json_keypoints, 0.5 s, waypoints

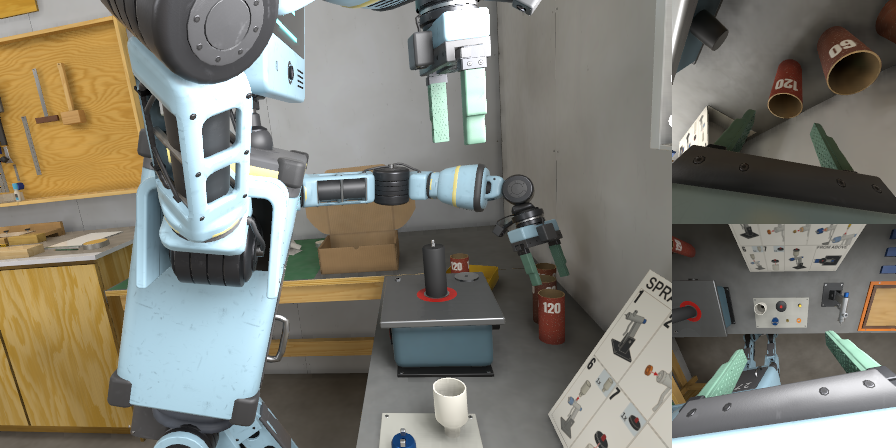R 358 -299 514, 0 0 -100, 0 -100 0, 110. L 682 83 156, 14 -38 -91, 93 37 -1, 78. Base. Camera 194 -794 531, 2 98 -21, 99 -5 -12
{"right": {"points": [357.4, -298.8, 633.8, 357.6, -233.7, 513.8, 357.6, -363.7, 513.7]}, "left": {"points": [664.4, 128.0, 265.4, 726.9, 100.6, 155.3, 636.1, 64.6, 156.0]}, "base": [0.0, 0.0, 0.000]}

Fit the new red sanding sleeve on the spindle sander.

{"right": {"points": [357.4, -297.6, 634.7, 357.4, -232.6, 514.7, 357.3, -362.6, 514.7]}, "left": {"points": [668.4, 113.9, 266.8, 731.6, 86.1, 157.2, 641.0, 49.8, 157.6]}, "base": [-0.7, 0.0, 0.001]}
